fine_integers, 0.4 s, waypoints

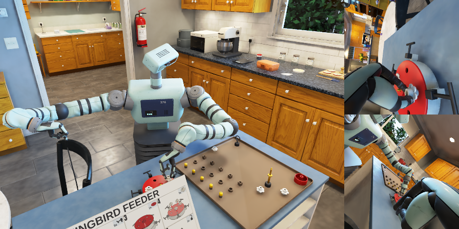R 480 -411 201, 0 43 -90, -1 90 43, 0, tips 18 37 67, 15 40 105, 5 37 63. L 604 25 65, 48 4 -88, -9 100 0, 5, tips 13 -27 104, 14 -50 106, 5 -38 52. Base. Camera 1383 -22 752, -89 8 -45, 9 100 -1
48044,-41119,20068,109,-30635,-6844,0,1764,3687,6746,1477,4021,10460,489,3656,6289,60360,2461,6463,-1202,26376,292,454,1326,-2704,10434,1375,-5040,10583,510,-3798,5234,0,0,0

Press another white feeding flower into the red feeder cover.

48042,-41110,20083,105,-30634,-6839,0,1816,3720,6724,1481,4002,10453,491,3657,6279,60430,2397,5674,-1198,26375,283,0,1449,-3704,10132,1483,-4043,10186,509,-3799,5222,1,-1,-2
